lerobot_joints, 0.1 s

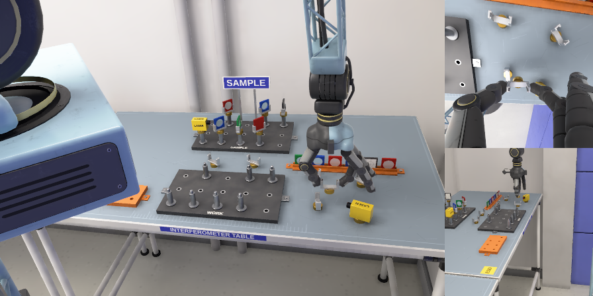R joints -14 72 7 91 -28 18 80, 702 214 99, 4 -2 -100, 80 -60 4, 42, tips 0 -35 175, 30 106 171, 0 31 178, -30 98 175. Torso joints 922. Base. Camera 131 -454 737, 33 79 -52, 90 -43 -10
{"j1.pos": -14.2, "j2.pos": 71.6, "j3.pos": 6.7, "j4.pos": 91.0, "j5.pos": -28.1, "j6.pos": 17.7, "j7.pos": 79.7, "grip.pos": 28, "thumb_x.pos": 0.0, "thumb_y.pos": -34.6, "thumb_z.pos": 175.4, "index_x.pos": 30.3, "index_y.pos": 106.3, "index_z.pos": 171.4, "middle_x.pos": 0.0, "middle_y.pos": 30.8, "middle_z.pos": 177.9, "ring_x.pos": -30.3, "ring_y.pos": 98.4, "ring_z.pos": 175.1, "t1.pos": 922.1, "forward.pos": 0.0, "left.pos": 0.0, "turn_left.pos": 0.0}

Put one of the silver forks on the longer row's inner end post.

{"j1.pos": -18.1, "j2.pos": 69.0, "j3.pos": 6.1, "j4.pos": 97.6, "j5.pos": -32.1, "j6.pos": 14.0, "j7.pos": 78.1, "grip.pos": 18, "thumb_x.pos": 0.0, "thumb_y.pos": -21.7, "thumb_z.pos": 172.2, "index_x.pos": 30.3, "index_y.pos": 108.5, "index_z.pos": 170.4, "middle_x.pos": 0.0, "middle_y.pos": 10.3, "middle_z.pos": 171.5, "ring_x.pos": -30.3, "ring_y.pos": 97.0, "ring_z.pos": 175.7, "t1.pos": 922.6, "forward.pos": 0.2, "left.pos": 0.0, "turn_left.pos": 0.0}
